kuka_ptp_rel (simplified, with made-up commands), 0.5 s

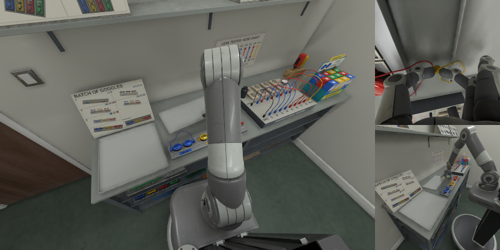R joints 2 35 -19 112 0 18 -34, 608 -226 852, 25 -25 -94, 96 18 21, 8, tips 0 -18 158, 30 106 172, 0 14 161, -30 102 174. Torso joints 729. Base. Camera 13 138 1592, 61 -15 -78, -24 -97 0

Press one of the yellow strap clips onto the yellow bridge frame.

PTP_REL {A1 16.88, A2 -1.63, A3 15.57, A4 -1.36, A5 0.48, A6 5.23, A7 -17.97}
GRIP(0.0)
